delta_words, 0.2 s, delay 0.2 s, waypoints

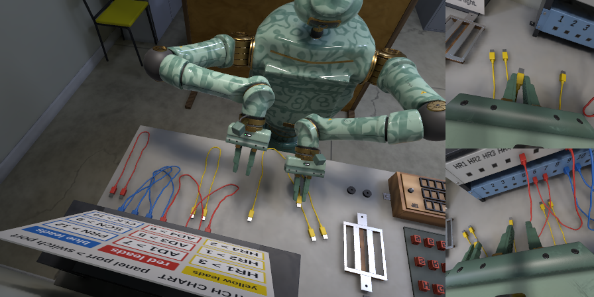R 43 630 366, -17 80 -58, -96 0 29, 25. L 222 741 331, -13 67 -73, -99 0 17, 14. Base. Camera 805, -1 82 57, 100 2 0

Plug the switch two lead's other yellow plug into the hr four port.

R right 45 down 101 near 19 tipnear 10 tipleft 3 L right 59 up 26 away 20 tipaway 12 cw 7 tipright 3 close 14 B500500500
